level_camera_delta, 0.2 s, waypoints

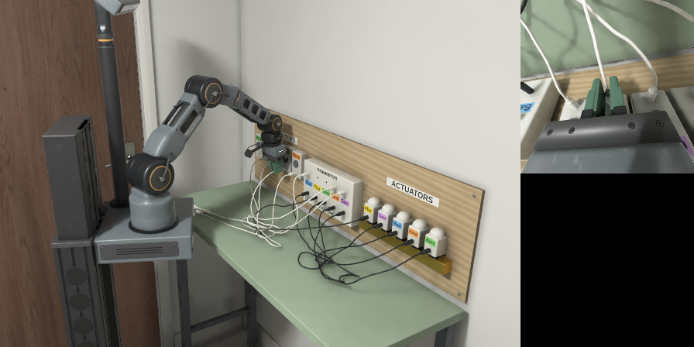R 61 679 1873, 15 98 9, -52 0 85, 12. Base. Camera 837, 0 35 94, 100 0 0

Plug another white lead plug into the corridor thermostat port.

R511499506502500498488 B500500500
